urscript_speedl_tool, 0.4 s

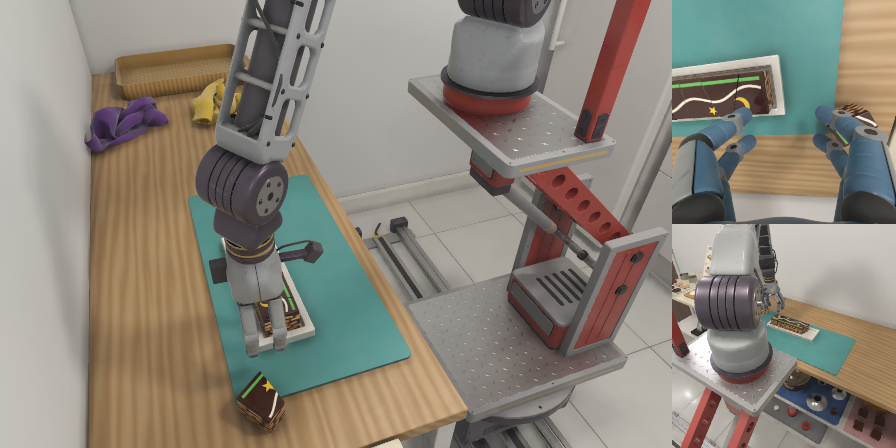R -109 567 496, -3 100 9, 28 10 -95, 70, tips 18 -43 147, 18 43 147, -18 43 147, -18 -43 147. Base. Camera 651, 0 62 78, 100 0 0

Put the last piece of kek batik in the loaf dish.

speedl(in_tool([-0.029, 0.172, -0.004, 0.07, 0.01, -1.30]), a=5)
rq_move(113)
set_thumb([0.000, 0.000, 0.000])
set_index([0.000, 0.000, 0.000])
set_middle([0.000, 0.000, 0.000])
set_ring([0.000, 0.000, 0.000])
set_base([0.000, 0.000, 0.000])
